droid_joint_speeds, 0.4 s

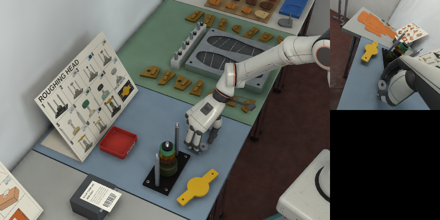R joints -1 22 117 40 55 -134, 529 147 29, 0 1 -100, 18 98 0, 40, tips 21 35 176, 34 97 178, 8 97 177, -14 58 88, -31 56 80. Torso joints 472. Base. Camera -92 1006 1350, 47 -49 -73, -72 -69 0

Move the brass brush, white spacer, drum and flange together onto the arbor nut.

[-0.02, -0.36, -0.08, -0.36, 0.31, 0.37, 0.70, 0.000, 0.000, 0.000, 0.000, 0.000, 0.000, 0.000, 0.000, 0.000, 0.000, 0.000, 0.008, 0.001, 0.000, 0.006, 0.000, 0.000, 0.000, 0.000]
